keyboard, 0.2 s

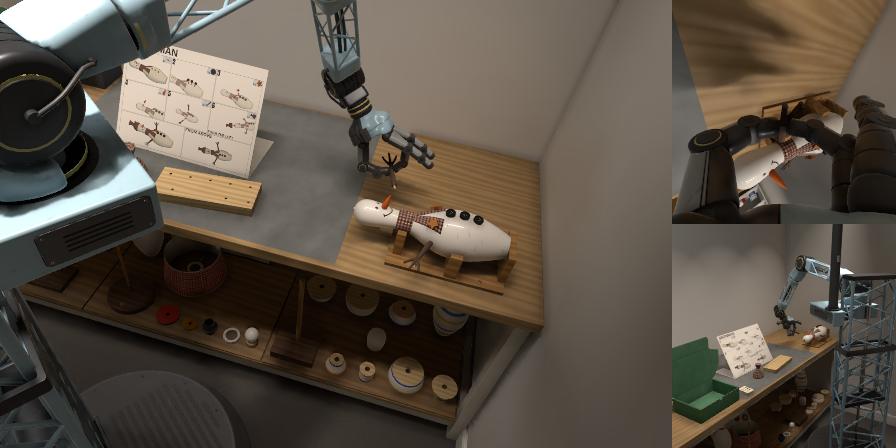R 233 845 1033, 56 76 -32, 79 -61 -6, 4, tips 0 -17 157, 30 98 175, 0 11 159, -30 99 175. Base. Camera 961, 7 71 70, 100 -10 0

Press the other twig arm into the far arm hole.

> d43 f13 s15 k7 j3 x4
